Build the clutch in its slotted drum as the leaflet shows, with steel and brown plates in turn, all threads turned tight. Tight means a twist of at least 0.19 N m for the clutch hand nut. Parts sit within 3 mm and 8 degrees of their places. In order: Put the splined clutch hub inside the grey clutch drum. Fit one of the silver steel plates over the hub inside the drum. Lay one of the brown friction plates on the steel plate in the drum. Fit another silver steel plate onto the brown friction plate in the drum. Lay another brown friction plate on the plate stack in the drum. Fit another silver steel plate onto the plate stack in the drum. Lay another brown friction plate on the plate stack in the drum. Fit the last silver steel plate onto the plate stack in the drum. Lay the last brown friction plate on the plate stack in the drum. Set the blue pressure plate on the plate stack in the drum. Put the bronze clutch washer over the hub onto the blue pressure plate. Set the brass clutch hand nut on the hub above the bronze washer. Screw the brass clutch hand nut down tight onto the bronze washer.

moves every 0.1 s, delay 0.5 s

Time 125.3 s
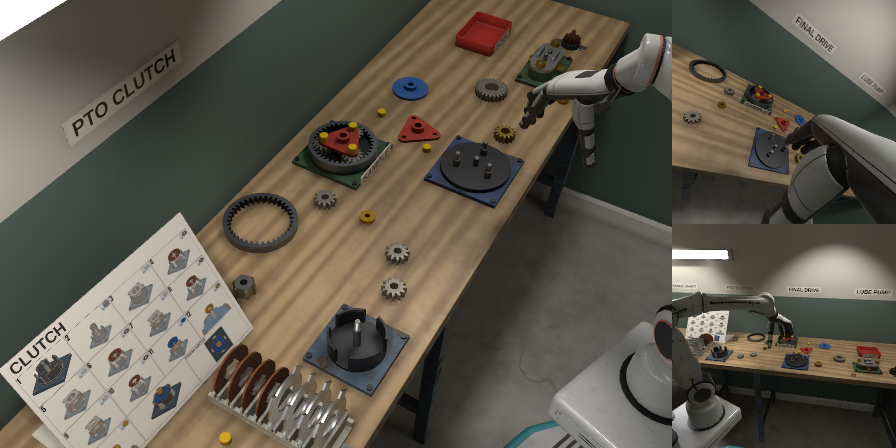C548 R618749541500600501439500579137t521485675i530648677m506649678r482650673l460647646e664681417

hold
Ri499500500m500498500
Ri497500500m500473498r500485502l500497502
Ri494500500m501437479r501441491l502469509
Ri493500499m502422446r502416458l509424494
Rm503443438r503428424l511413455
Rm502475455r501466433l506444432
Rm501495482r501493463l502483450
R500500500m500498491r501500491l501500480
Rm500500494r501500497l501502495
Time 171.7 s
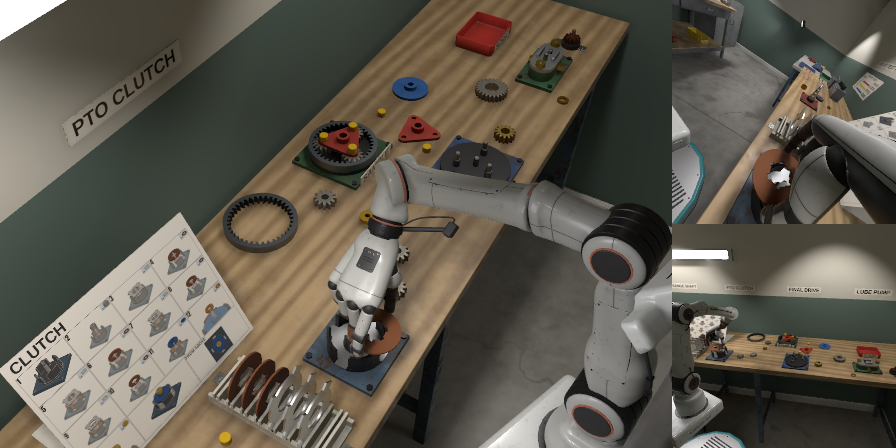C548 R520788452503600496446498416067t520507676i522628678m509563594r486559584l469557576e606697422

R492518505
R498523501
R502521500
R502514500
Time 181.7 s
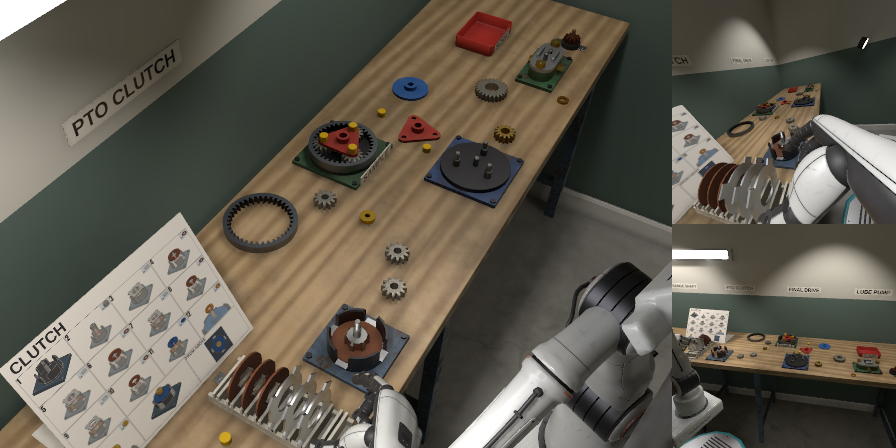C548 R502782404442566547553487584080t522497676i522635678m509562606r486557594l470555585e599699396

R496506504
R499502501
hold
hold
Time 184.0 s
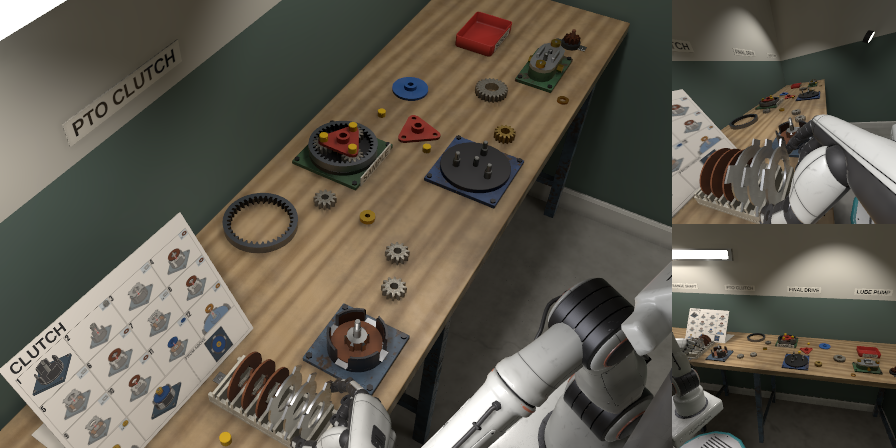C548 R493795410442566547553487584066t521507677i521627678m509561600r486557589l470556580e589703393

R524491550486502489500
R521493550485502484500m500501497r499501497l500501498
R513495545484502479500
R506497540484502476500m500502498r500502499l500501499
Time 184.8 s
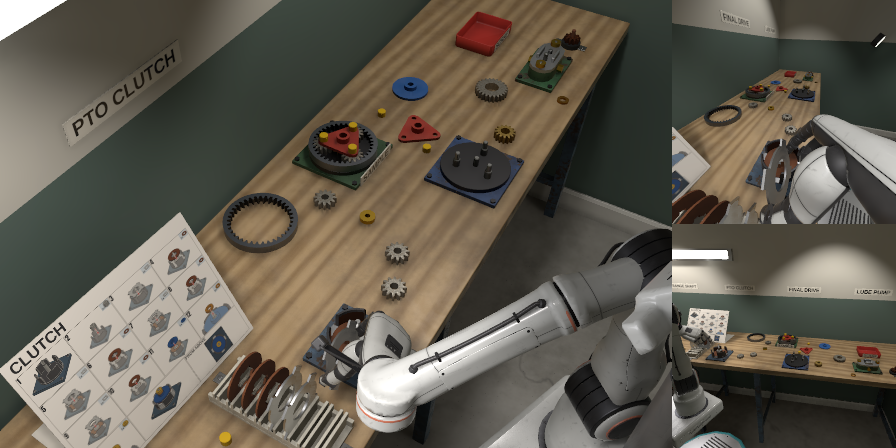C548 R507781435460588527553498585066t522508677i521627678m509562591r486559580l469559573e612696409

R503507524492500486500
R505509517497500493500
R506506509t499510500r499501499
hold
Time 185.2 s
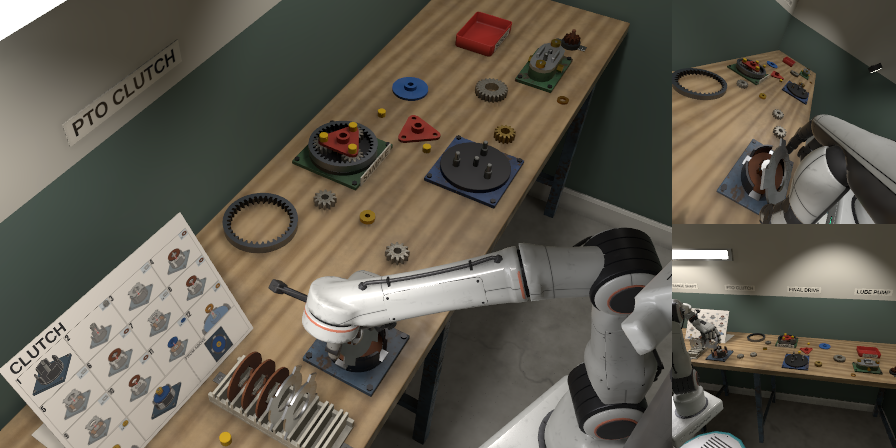C548 R509782449496600503554499584066t522508677i521627678m509563589r486560580l469559572e601697411

R502499500501500500500
hold
hold
hold
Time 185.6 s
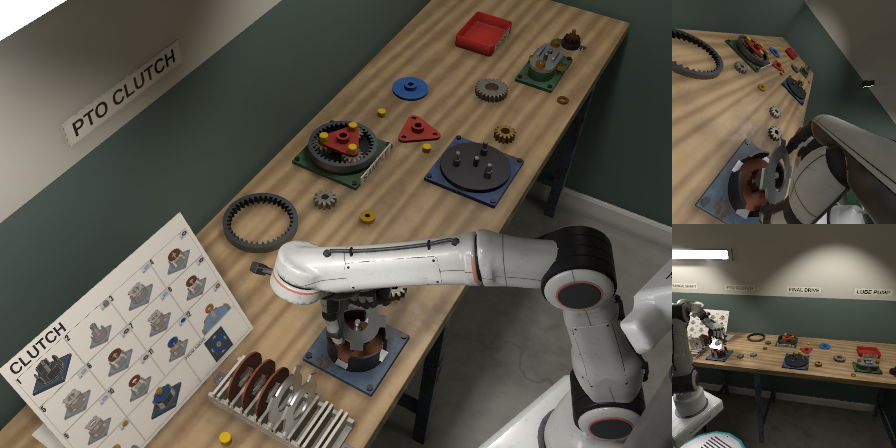C548 R511786458515598492554499584066t522508677i521627678m509563589r486560580l469559572e588701415

hold
hold
R502498499
hold
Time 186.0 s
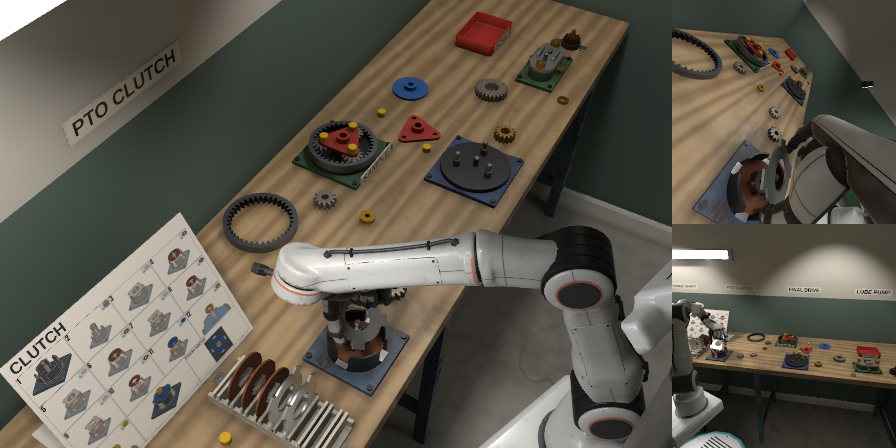C548 R512786458515599492554498584066t522508677i521627678m509563589r485561579l469560572e588701416

hold
hold
R504507497
R506516495
R502520498
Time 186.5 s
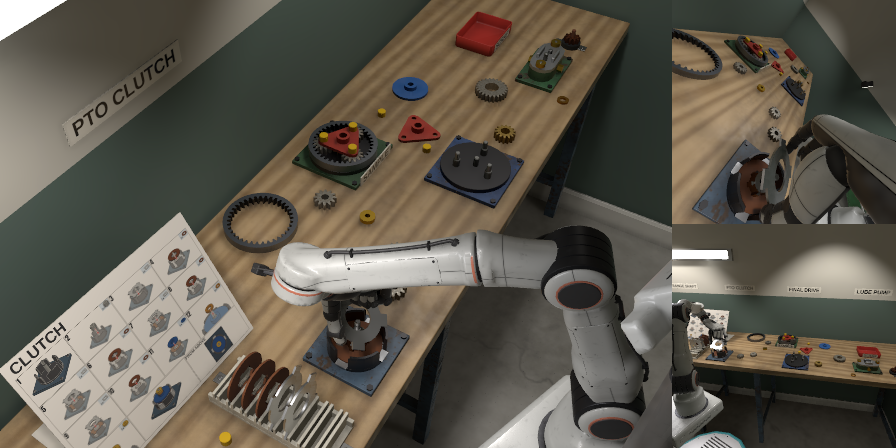C548 R512786458515599493554498584066t522508677i521627678m509563589r485561579l469560572e588701416

R498519501
R498516502
R500512502
R501505501
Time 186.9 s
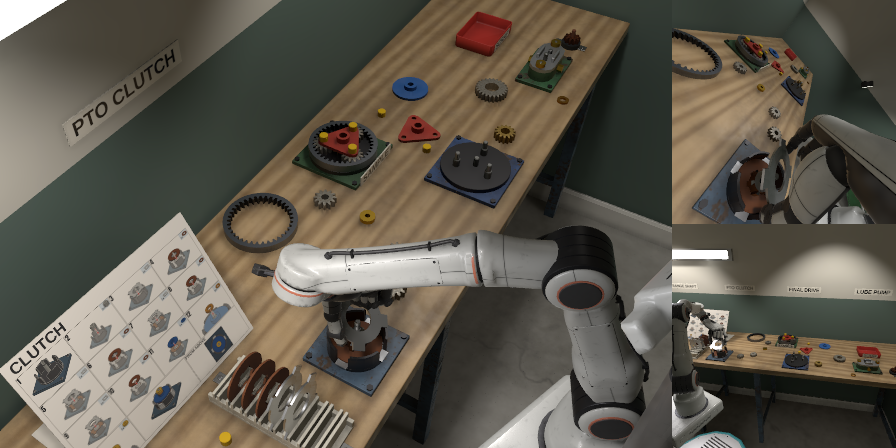C548 R512787457515599492554498584066t522508677i521627678m509563589r485561579l469560572e588701415

R501500500
hold
hold
Rt500505500i500495500
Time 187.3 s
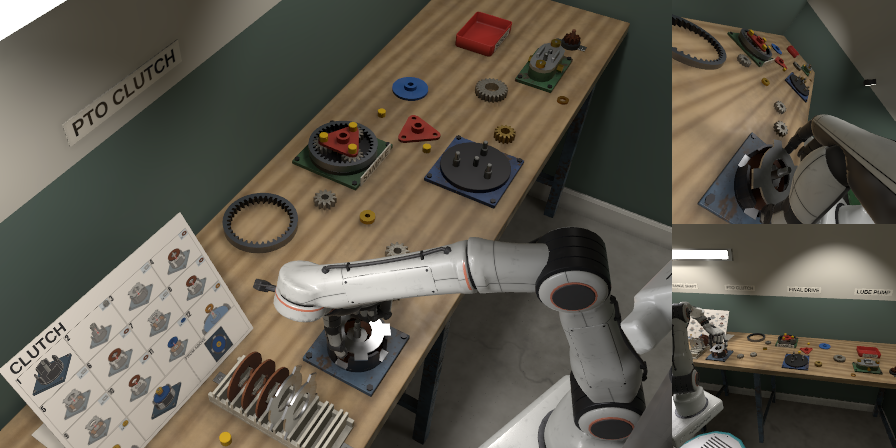C548 R512796457516598492554498584066t522508677i521627678m509563589r485561579l469560572e586702416

Rt500501500i500500501
R501498500t500499500i500501500
R501497500500499500500t500498500i500501500
R501492500t500498500i500502500
R502487500500497501500t500497500i500503500
R502488500500490503500t500491500i500508500m500499506r500498505l501498504
R502493500501483505500t500486500i500512500m500498510l500498504
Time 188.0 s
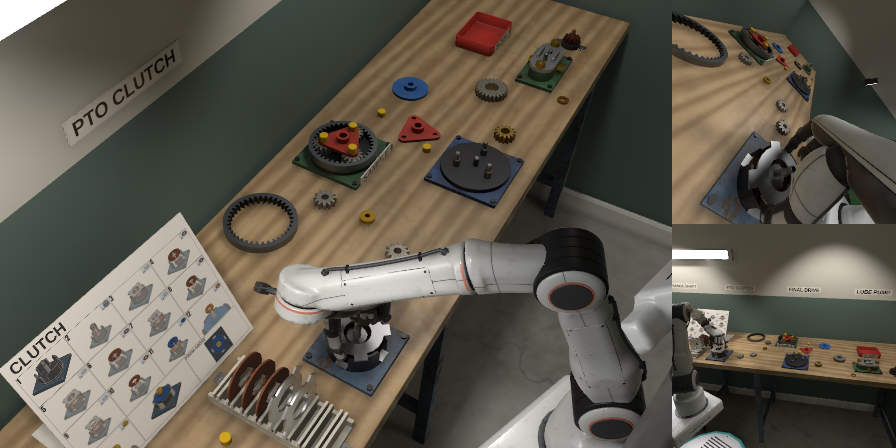C548 R512798457515599492554498584067t521507676i521628678m509563589r485561579l469560572e585702416

R503496500502478506500t500489501i500512499m500497511r500497510l501497508
R503496499502475507500t500491500m500500509l500499505
R503495499501475508500m500501506r500500505l501500504
R503495500501477507500t500497499m500501504r500500503l501500502
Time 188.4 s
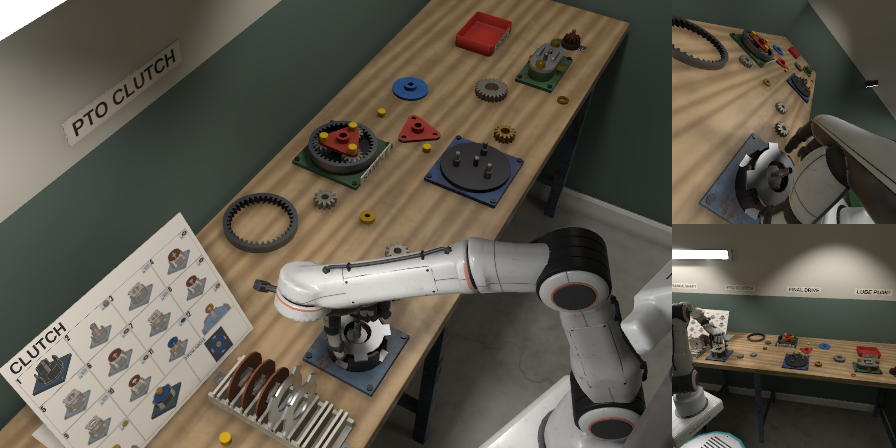C548 R512795457515599493552498586071t521505676i521631678m509563589r485561579l469560572e587702415

R503496500501481506500r500500503l501500502
R502497500501486505500l500500502
R502498500501493503500m500500501r500500502l500500502
hold
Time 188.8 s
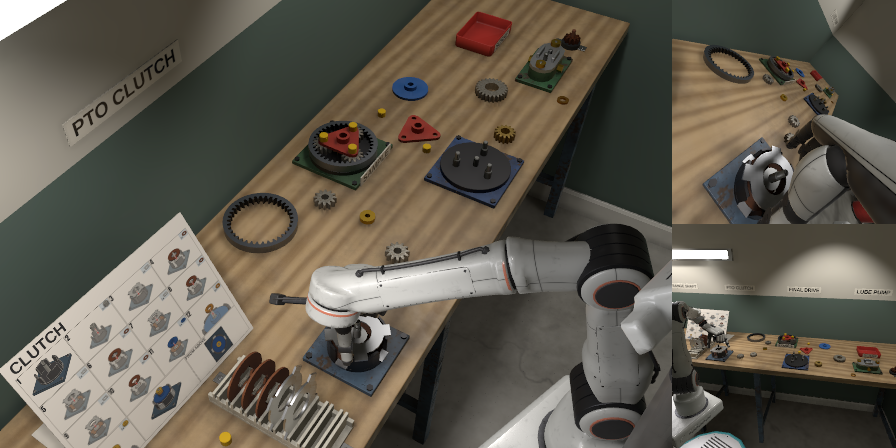C548 R512793457509600498522500597090t521491677i521643678m509561601r485558589l469556580e601697413

Rl501499501
Rl501499501
hold
hold
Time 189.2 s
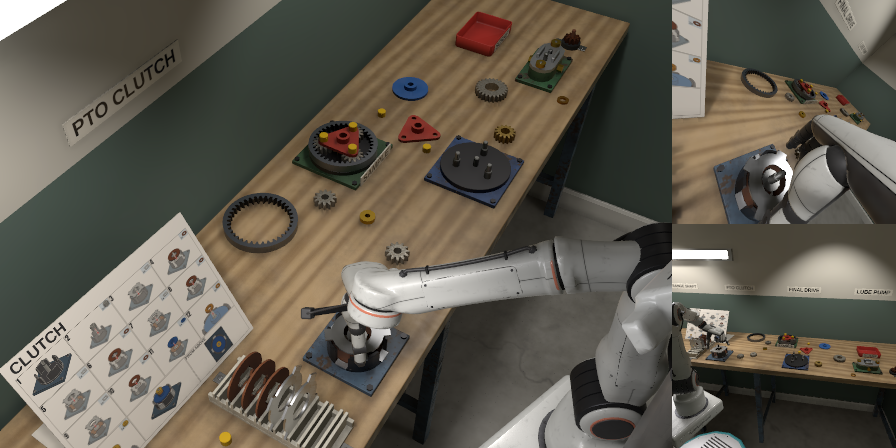C548 R512792457500600501494499600093t521488676i521643678m509562605r485558592l469557582e616695411

R500500501
hold
hold
R501499501
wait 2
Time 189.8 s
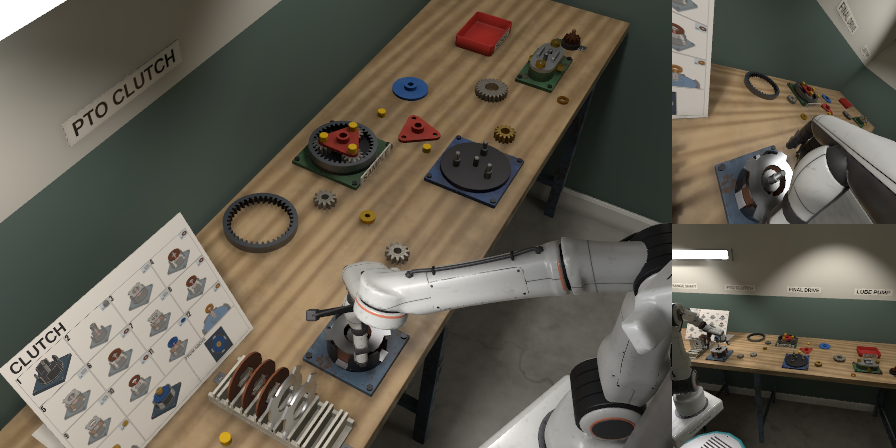C548 R512791457499600501492498600093t521488676i521643678m509562605r486558593l470555584e617695411

Ri501503499m500500501
Rt500499500i504504499m499501516
Rt500498500i508505499m498516545
Rt500497499i509507499m498556566
Ri509506498m501576555
Rm502563526
Rm502533503
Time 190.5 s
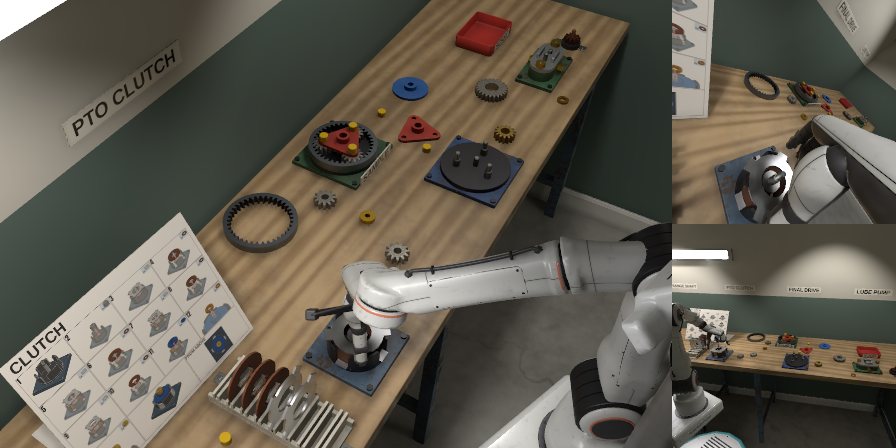C548 R512792457499600501492498600093t521488676i521642678m509562606r486558593l470555584e617695411

Ri500501500m501517499
Ri500500501
Ri500500501
hold
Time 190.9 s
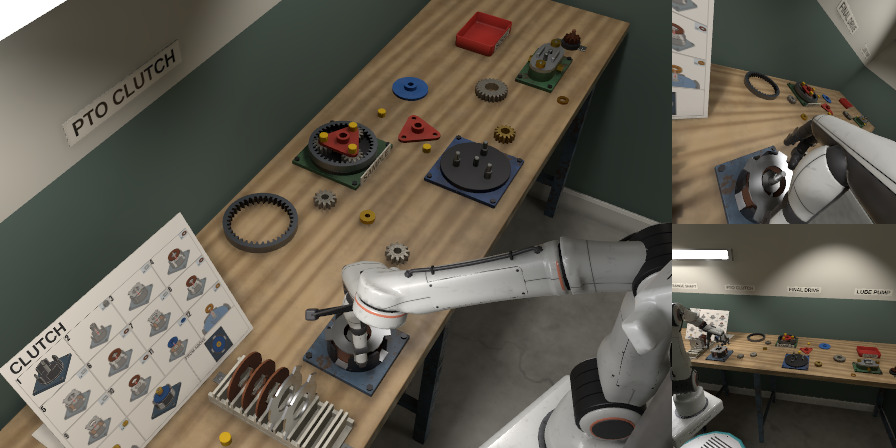C548 R512792457499600501492498600122t521485675i531647677m507610674r486558593l470555584e617695411

hold
Ri500501500
hold
hold
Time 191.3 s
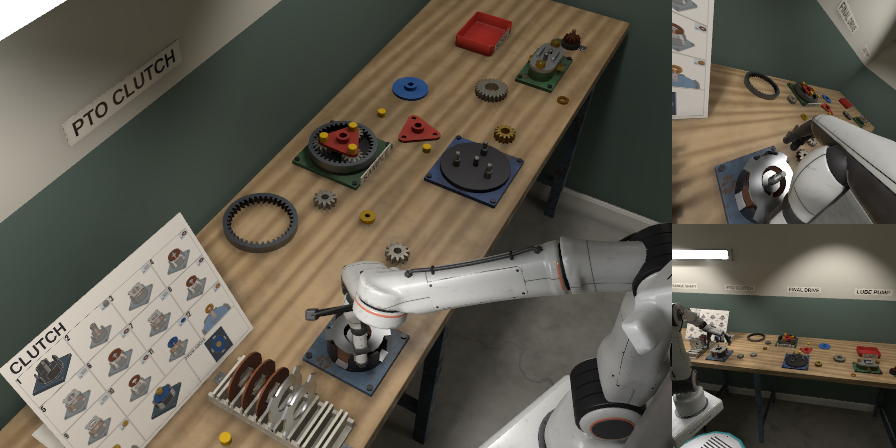C548 R512792457499600501492498600137t521484675i534649677m509648678r486558593l470555584e617695411

hold
R502508499t500503501i500497501m500497500
R503516499
R502517499
R501512500
R501506500500500501500
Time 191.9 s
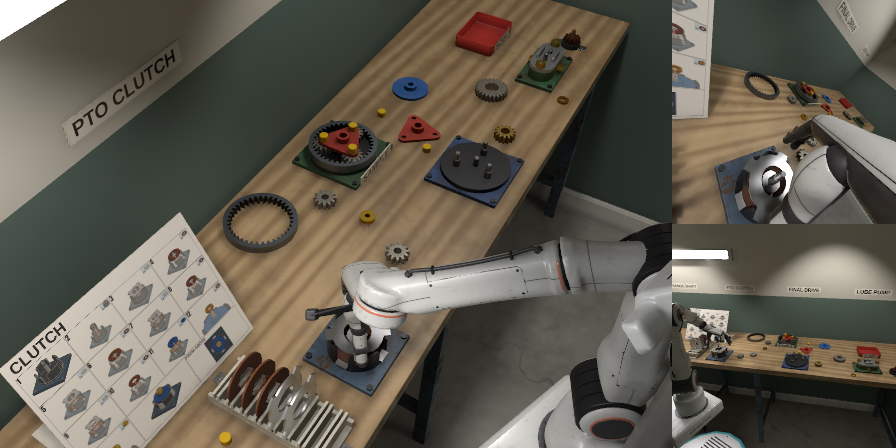C548 R512792457499600501492498600137t521484675i534649677m509649678r486558593l470555584e617695411

hold
hold
R501499501
hold
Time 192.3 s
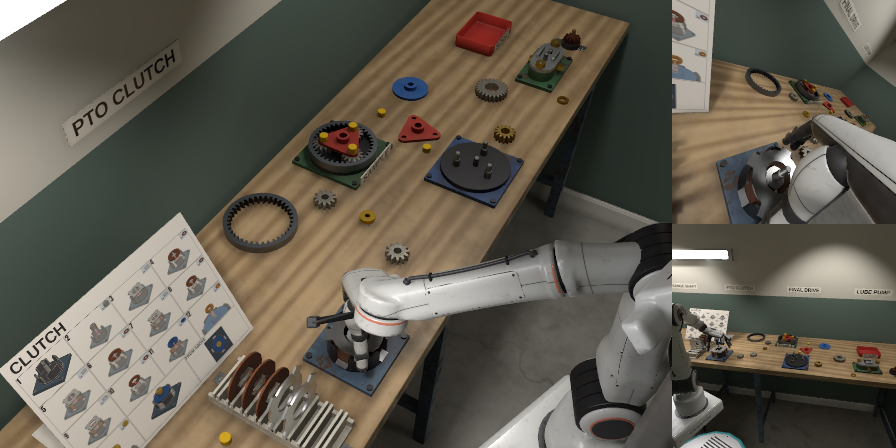C548 R512797457500600501492499600137t521487676i534646678m509646678r486558593l470555584e615695411

hold
hold
Rt500507501i500495500m500495500
hold
Ri500496500m500495500
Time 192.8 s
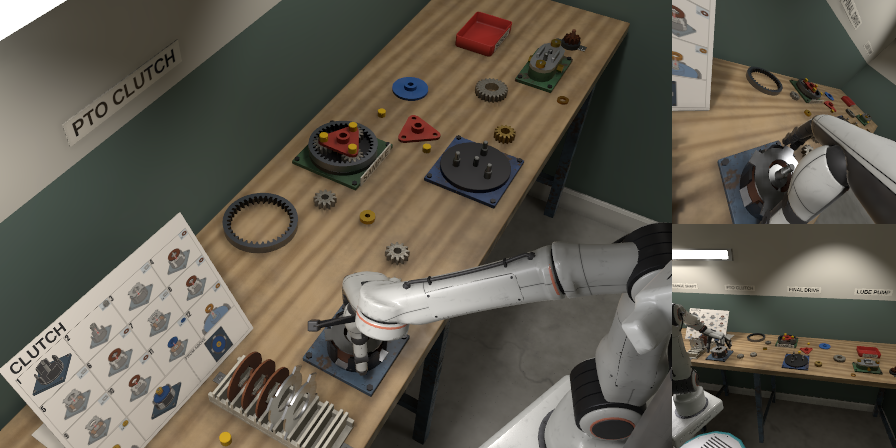C548 R512799457499600501492498600137t521487676i534646678m509646678r486558593l470555584e615695411

Rt500499500i500501500m500495500
Rt500501500i500498500m500499500
Rt500507502i500496501m500497501r500500498l501500499
Rt500514502i500493501m500496500r500500496l501501496
Rt500515502m500495500
Rt500513502m500494500r500500496l501501496
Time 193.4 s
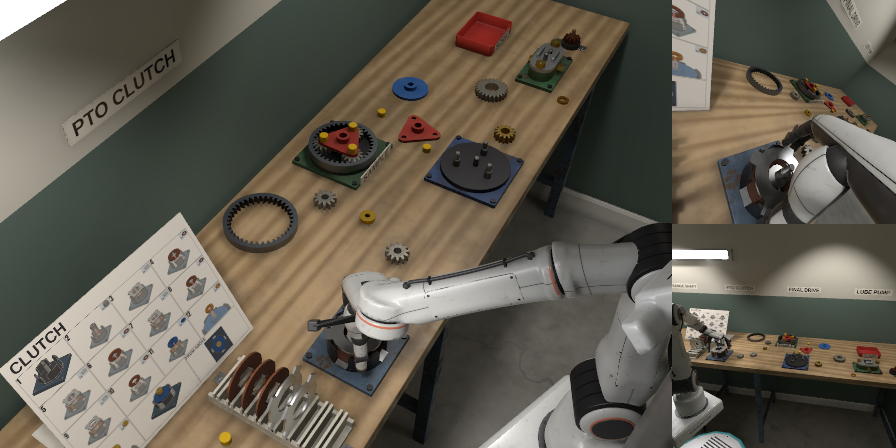C548 R512799457499600501492498600129t521491677i534642678m509641678r486558593l470555584e615695411

Rr500500496l501501497
R502498500500498500500i499493502r500501496l501501497
R502496500500494500500r500501496l500501497
R501495501500489500500
R500496501500482500500r500501496l500501497
R501498501499477501500
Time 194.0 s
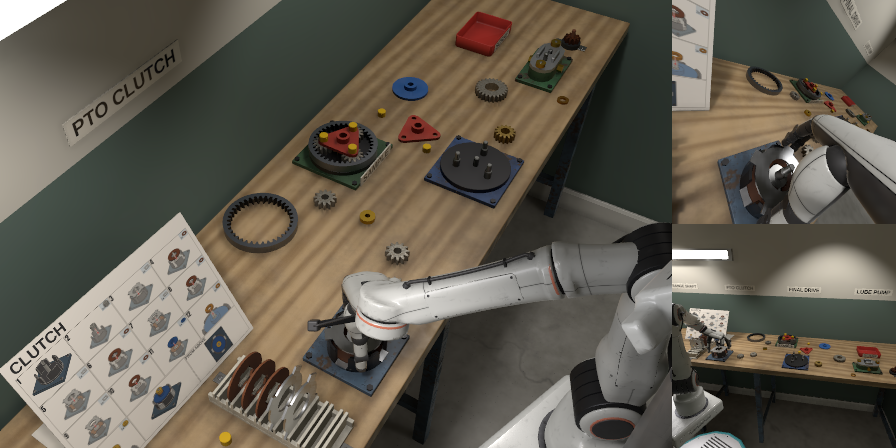C548 R512799457499600501492498600125t521494677i534641678m509641678r486558589l470556580e615695411

R502498501499474501500r500501496l500501497
R502497501500473501500
R501498501500472501500r499502498l500501498
R501498500500473501500
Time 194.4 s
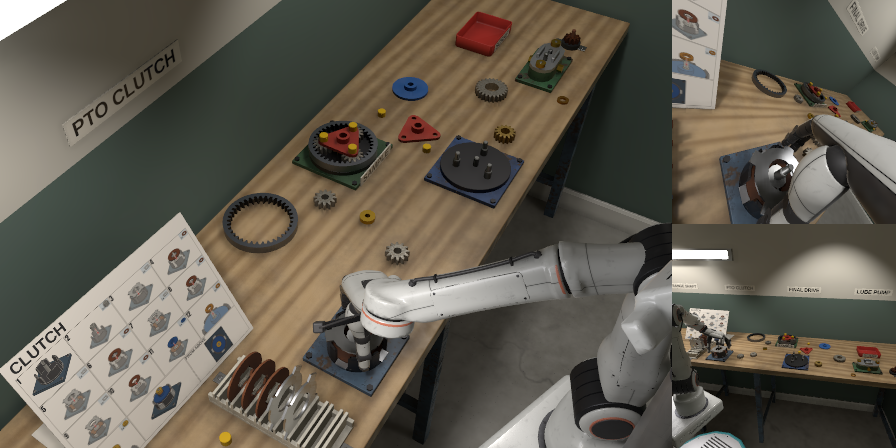C548 R512798457499600501483499599126t521494677i534641679m509641678r486558585l470558576e618695411

R501498501499477501500
R501497501499480501500
R500497501500485502500
R500497501500490502500
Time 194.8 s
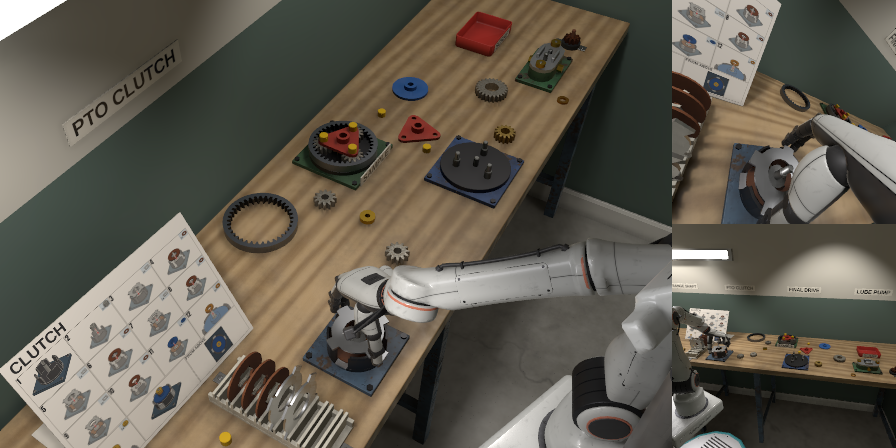C548 R513798457499600500448499585126t521494677i534641679m509641678r486559581l469559573e628696409

R501499501500495501500
hold
hold
hold
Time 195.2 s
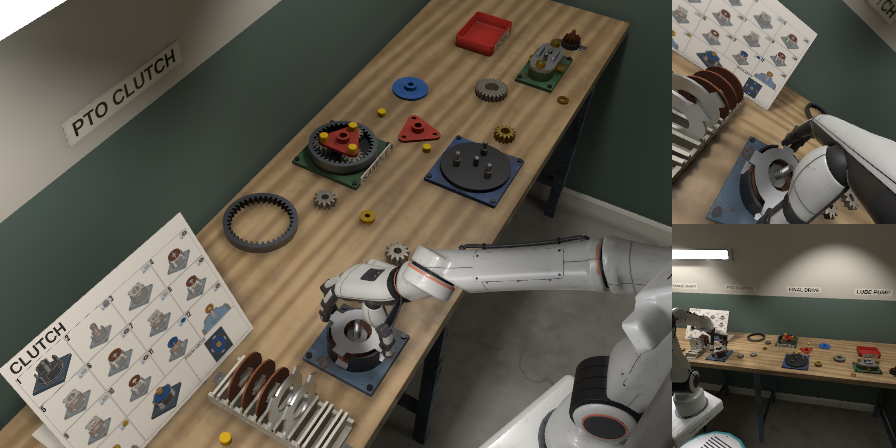C548 R513798457499600499421500561126t521494677i534640679m509641678r485561580l469560572e631696406

hold
R501500499499501500500
R502502499499501501500
R501502499
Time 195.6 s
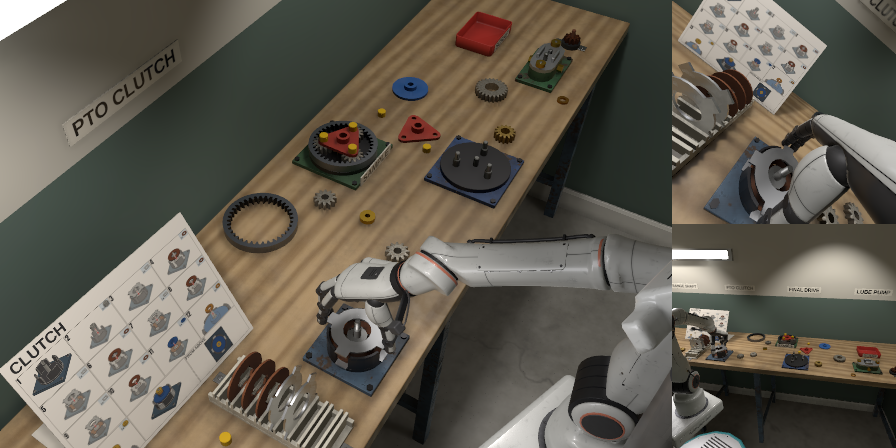C548 R512798457498600500415498553126t521494677i534640679m509641678r485561580l469560572e632696405

R501500501
R500499501
R500500501
R500501500
R501502500
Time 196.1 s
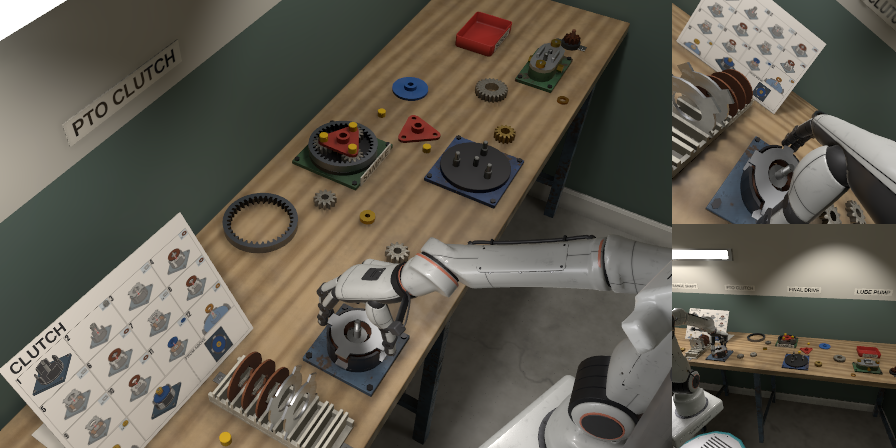C548 R513799457497600499416498554126t521494677i534640679m509641678r485561580l469560572e632696405

R501504500
R501507500
R501510500
R501511500
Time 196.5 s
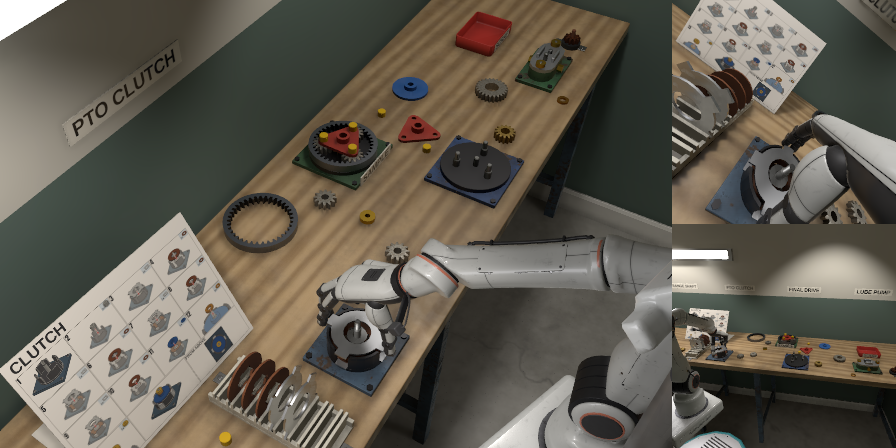C548 R512799457497600499416498554126t521494677i534640679m509641678r485561580l469560572e632696405

R501509500
R501506500
R501503500
hold
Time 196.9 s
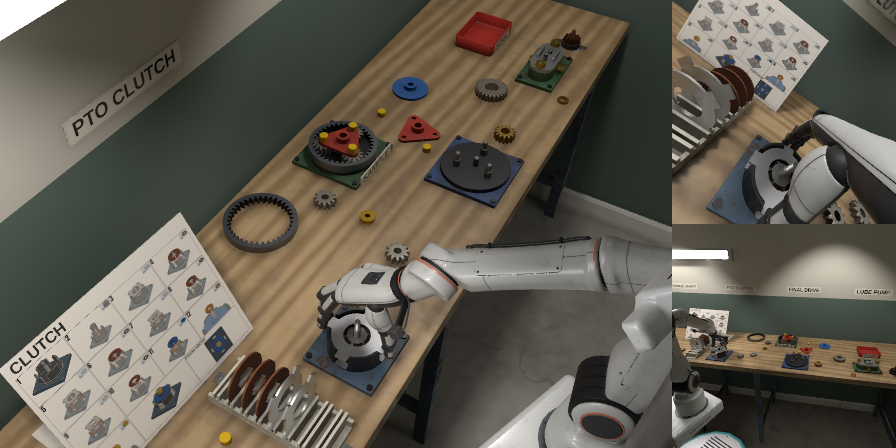C548 R512802457497600499416498554126t521494677i534640679m509641678r485561580l469560572e631696406

hold
hold
Rt500506501i500497500m500497500
Rt500499500i500499500m500499500
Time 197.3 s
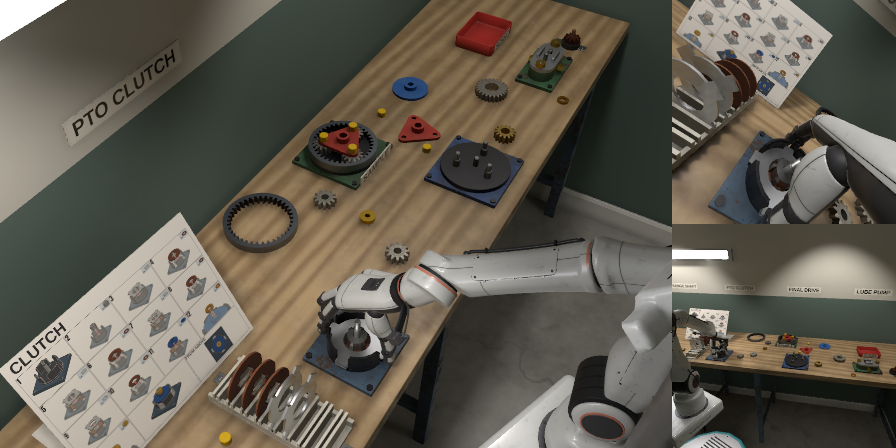C548 R512806457497600499416498554126t521494677i534641679m509641678r485561580l469560572e629696407

R501498501i500501500m500501500
R501496501t500499500i500500501m500502500
R501489500t500499500i500498501m500503500
R501479500499500500500t500498500i500502500m500503500
R501468501498498500500t500496499i500505499m500504500r500499501l500499501
R501462501496494501500r500499502l501497504
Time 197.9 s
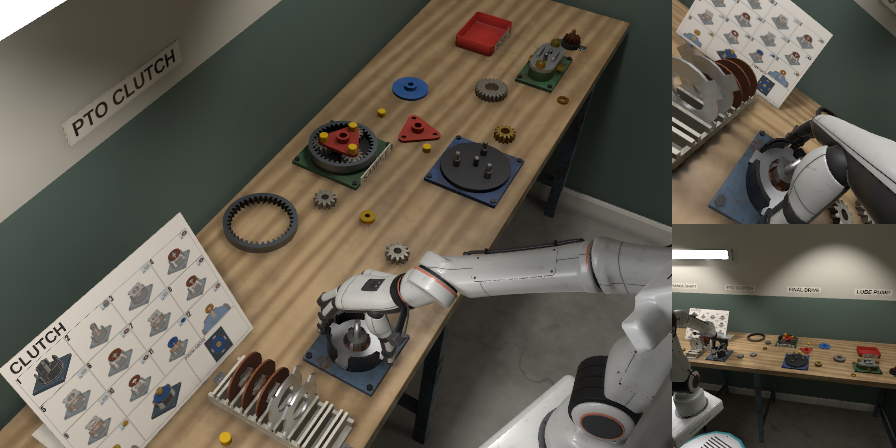C548 R512806457497600499416498554127t521493677i534641678m509641678r485561580l469560572e629696407

R499468500495490502500t500497499r500497509l501497508
R497478500494487502500i500501500m500501500r500500507l501498505
R495483500493485502500r500499504
R494482500493485503500r500500503l501500502
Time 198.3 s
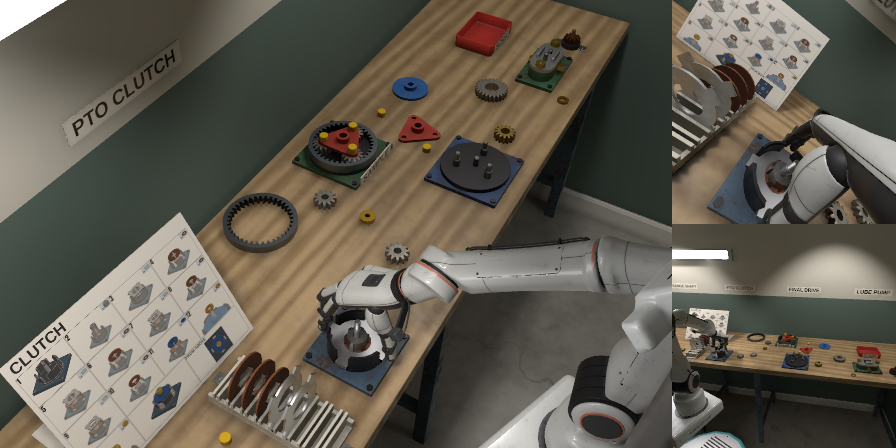C548 R512801457497600499416498554131t521490677i534641679m509644678r485561580l469560572e631696406

R483481496494479502500r500500503
R470480491496471501500r500500503l501500502
R461484487498468501500r500500503l500500502
R458486484499467501500l500500502
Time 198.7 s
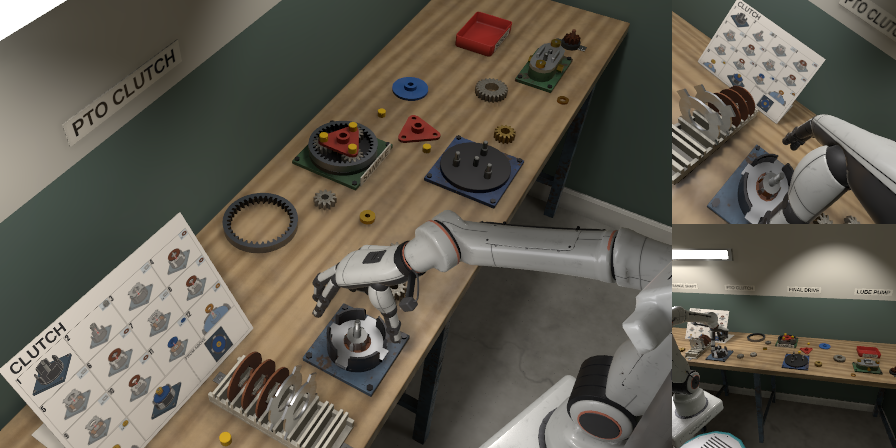C548 R512788457495600492409499542137t521487676i534646678m509646678r486558587l469556579e633696403

R456490480500467502500r500499502l500500503
R456495478501467503500r500499502
R456500474503468504500
R458505472504470504500l501499501
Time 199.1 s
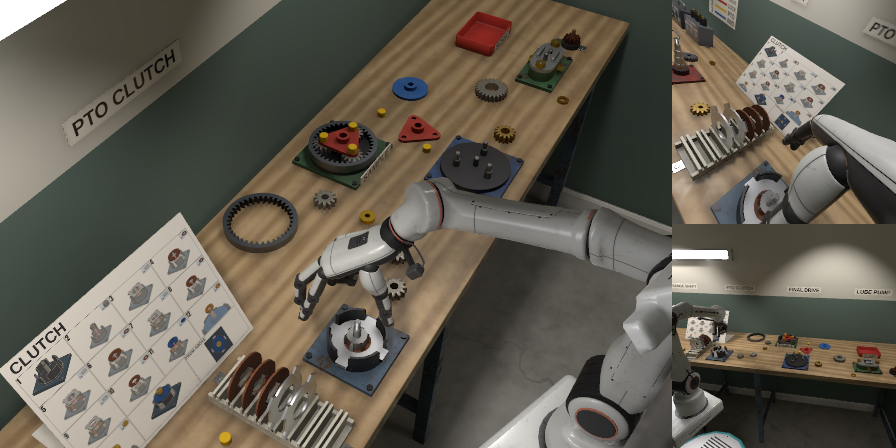C548 R504780454497599484401499511137t521486676i534645678m509647678r486558590l469556581e622695409

R461508471504471505500
R464509472504474505500
R471508477503480505500
R480506483502485504500
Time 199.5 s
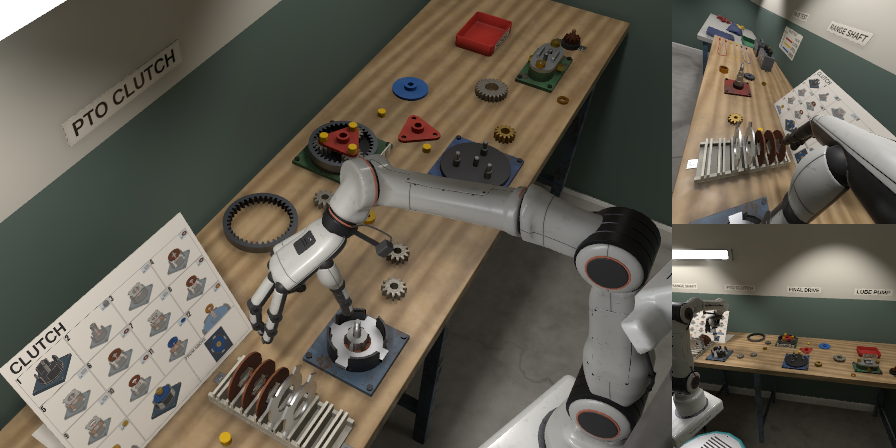C548 R485775447504599486408498461137t521486676i534645678m509647678r486557593l469556584e599698422

R489502491501491503500
R496500496
R500499499
hold
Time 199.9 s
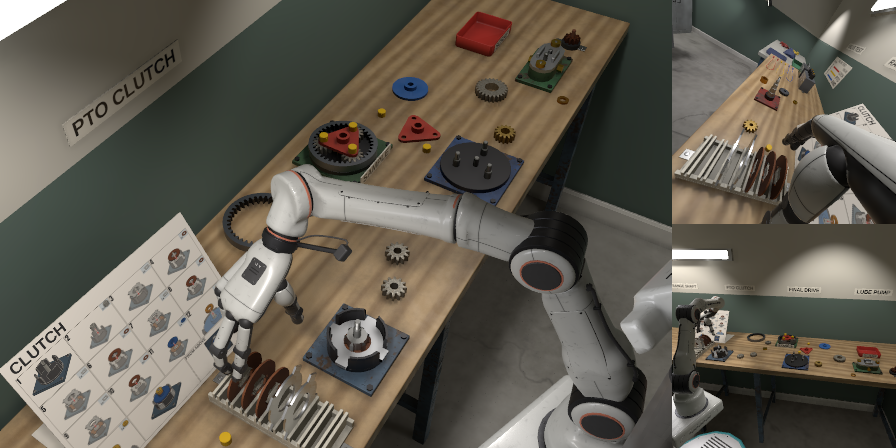C548 R467778435503600496434498425137t521486676i534645678m509647678r486557594l470555585e579707427

hold
hold
Rt500499500i497502499m499483499
Ri493503499m497451486
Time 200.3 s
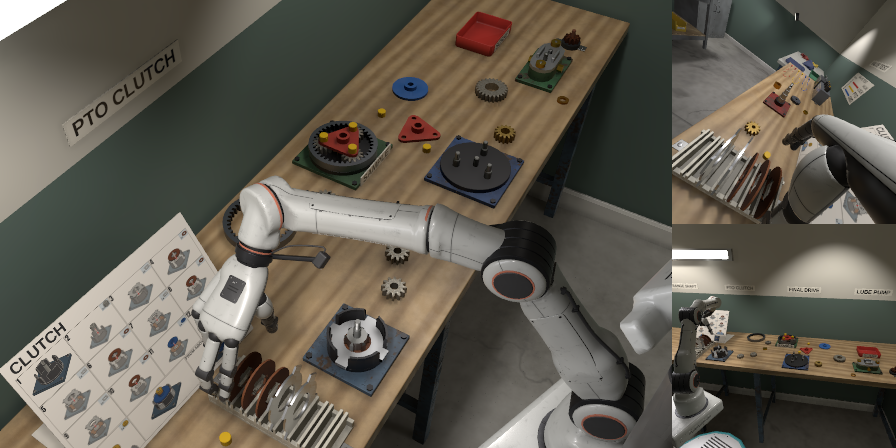C548 R461779431500600498446499416137t521486676i534645678m509647678r486557594l470555585e571712428

Rt501498500i491504498m498426455
Ri491504498m501436438
Rm502466450
Rm501490476
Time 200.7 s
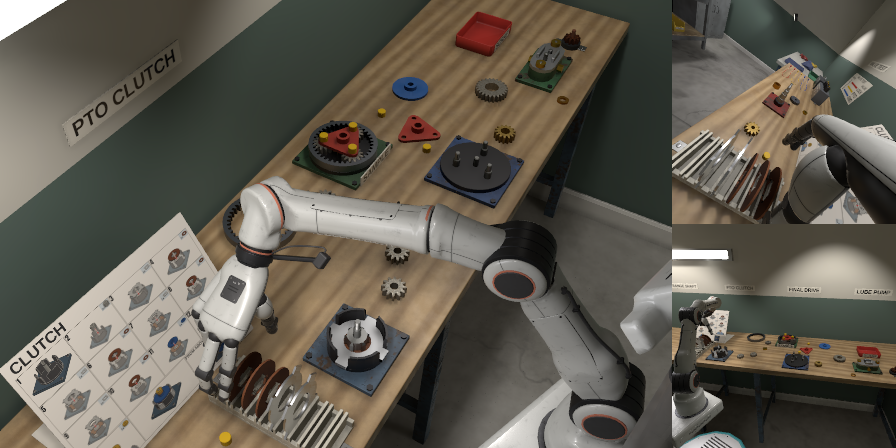C548 R461780431499600498445498416137t521486676i534645678m509647678r486557594l470555585e571712428

Rm501497490
Rm500499492
R501502500500499499500t499509501i500496501
R498509502500499497500i500491502
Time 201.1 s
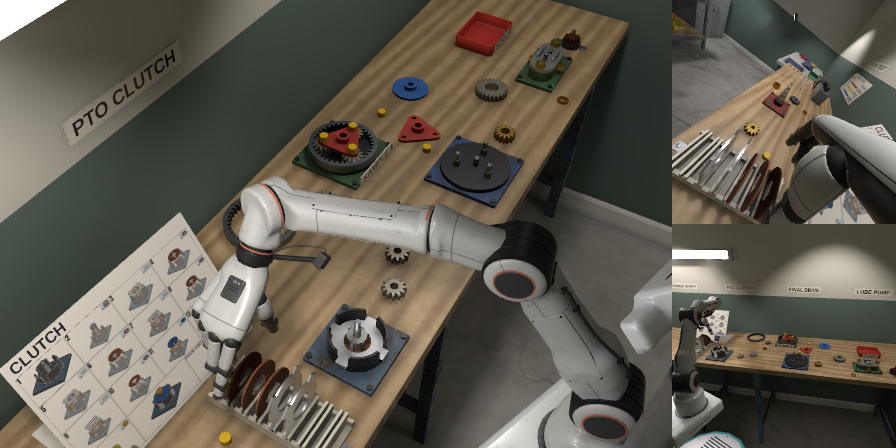C548 R461780431499600498445498416102t522485675i523649676m507567625r486557594l470555585e571711428

R495518503500500494500t500508501i500490501
R493525505500500492500t500506500i500493500
R494527505500500492500t500502500i500498500
R496527503500500494500t500506501i500496501m500500499r500500499l500500499
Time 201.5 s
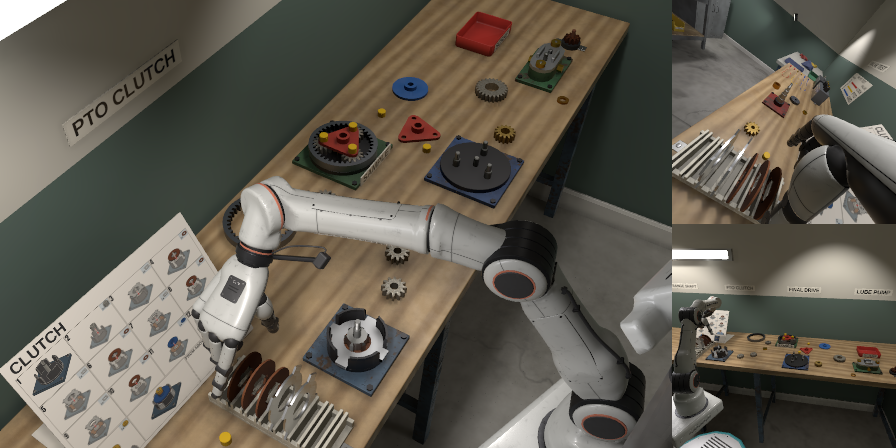C548 R461780431499600498446498416099t522485675i521648676m509562607r486557594l470555585e571711428

R499522501t500501500i500498500m500501500r500501500l501500500
R501516501m501500500r500501500
R502510501m500500501r500500501
R501505500
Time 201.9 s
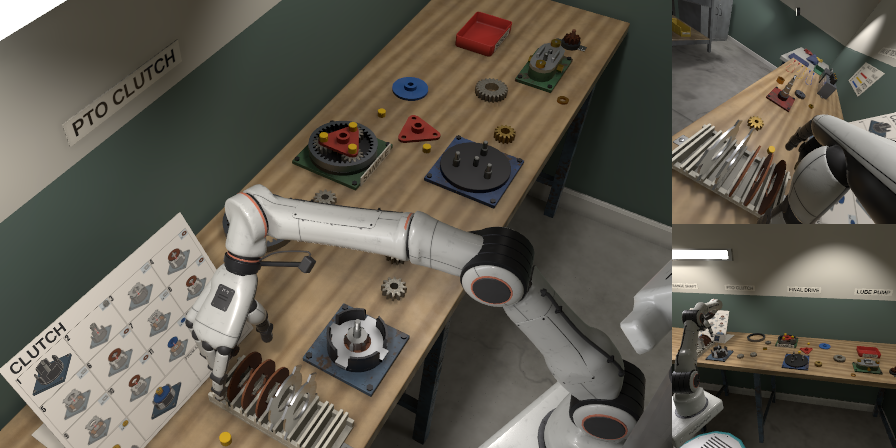C548 R458788433509600498446503416082t521496677i522637678m509562606r486557594l470555585e564717430

hold
hold
hold
R502499500
